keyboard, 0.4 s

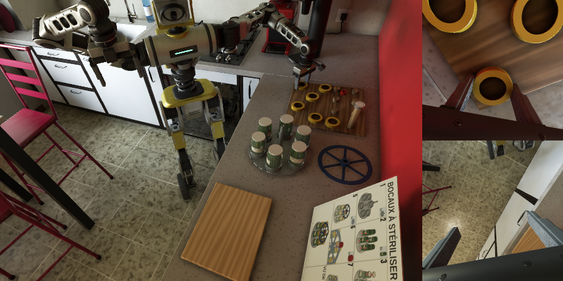R -335 427 711, 0 100 0, 96 0 27, 110. L 395 811 1122, 0 100 0, -85 0 -52, 58. Base. Camera 1725, -7 73 68, 99 10 0

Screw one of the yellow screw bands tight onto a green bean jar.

R> d30 f19 s15 i1 e10 l8 x15 L> a9 r34 s32 q7 x13
